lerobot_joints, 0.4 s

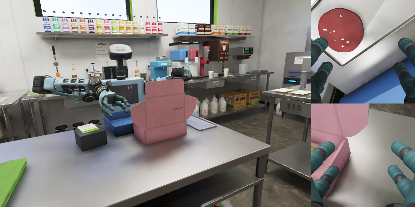R joints 138 65 -122 134 -122 48 -23, 522 -152 165, 83 30 -47, 34 -94 0, 70, tips 19 -43 131, 19 43 131, -19 43 131, -19 -43 131. L joints 138 73 -118 124 -69 97 9, 371 279 87, 1 -1 -100, 77 -64 1, 87, tips 19 51 131, 19 -52 131, -19 -52 131, -19 52 131. Torso joints 569. Base. Camera 1343 -354 390, -88 42 -24, 44 90 -5
{"right_j1.pos": 138.1, "right_j2.pos": 65.2, "right_j3.pos": -122.3, "right_j4.pos": 133.9, "right_j5.pos": -122.4, "right_j6.pos": 47.6, "right_j7.pos": -23.2, "right_grip.pos": 62, "right_thumb_x.pos": 18.7, "right_thumb_y.pos": -42.8, "right_thumb_z.pos": 131.2, "right_index_x.pos": 18.6, "right_index_y.pos": 43.1, "right_index_z.pos": 131.2, "right_middle_x.pos": -18.6, "right_middle_y.pos": 43.1, "right_middle_z.pos": 130.9, "right_ring_x.pos": -18.6, "right_ring_y.pos": -42.8, "right_ring_z.pos": 130.9, "left_j1.pos": 137.8, "left_j2.pos": 72.6, "left_j3.pos": -117.7, "left_j4.pos": 123.7, "left_j5.pos": -69.1, "left_j6.pos": 97.2, "left_j7.pos": 9.1, "left_grip.pos": 78, "left_thumb_x.pos": 19.1, "left_thumb_y.pos": 51.5, "left_thumb_z.pos": 130.8, "left_index_x.pos": 18.6, "left_index_y.pos": -51.7, "left_index_z.pos": 130.9, "left_middle_x.pos": -18.6, "left_middle_y.pos": -51.6, "left_middle_z.pos": 130.9, "left_ring_x.pos": -18.6, "left_ring_y.pos": 51.8, "left_ring_z.pos": 130.8, "t1.pos": 568.8, "forward.pos": 0.0, "left.pos": 0.0, "turn_left.pos": 0.0}

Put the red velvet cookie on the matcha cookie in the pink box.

{"right_j1.pos": 138.0, "right_j2.pos": 65.1, "right_j3.pos": -122.3, "right_j4.pos": 133.8, "right_j5.pos": -122.4, "right_j6.pos": 47.6, "right_j7.pos": -23.2, "right_grip.pos": 62, "right_thumb_x.pos": 18.7, "right_thumb_y.pos": -43.2, "right_thumb_z.pos": 130.9, "right_index_x.pos": 18.6, "right_index_y.pos": 43.3, "right_index_z.pos": 131.4, "right_middle_x.pos": -18.6, "right_middle_y.pos": 43.1, "right_middle_z.pos": 130.8, "right_ring_x.pos": -18.6, "right_ring_y.pos": -42.7, "right_ring_z.pos": 131.0, "left_j1.pos": 139.2, "left_j2.pos": 83.8, "left_j3.pos": -116.9, "left_j4.pos": 128.1, "left_j5.pos": -72.3, "left_j6.pos": 104.0, "left_j7.pos": -1.2, "left_grip.pos": 78, "left_thumb_x.pos": 19.1, "left_thumb_y.pos": 52.3, "left_thumb_z.pos": 130.8, "left_index_x.pos": 18.6, "left_index_y.pos": -51.5, "left_index_z.pos": 130.9, "left_middle_x.pos": -18.6, "left_middle_y.pos": -51.4, "left_middle_z.pos": 130.9, "left_ring_x.pos": -18.6, "left_ring_y.pos": 52.5, "left_ring_z.pos": 130.8, "t1.pos": 568.8, "forward.pos": 0.0, "left.pos": -0.1, "turn_left.pos": 0.0}
